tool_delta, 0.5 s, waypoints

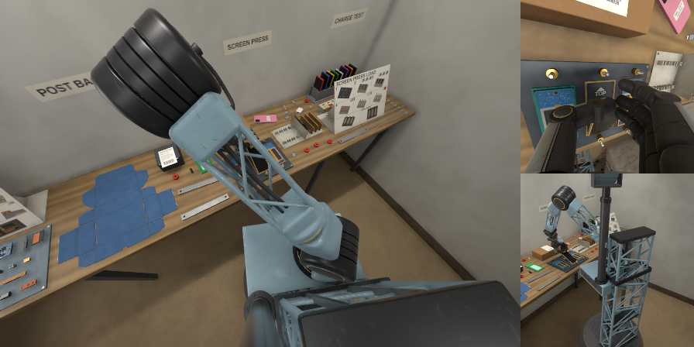R -65 715 620, 35 90 24, 78 -43 45, 1, tips 0 2 162, 30 27 178, 0 26 176, -30 27 178. Base. Camera 805, 0 85 52, 100 0 0

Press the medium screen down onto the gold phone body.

R482499510501496501539t500461515i500500500m500502504r500500501 B500500500
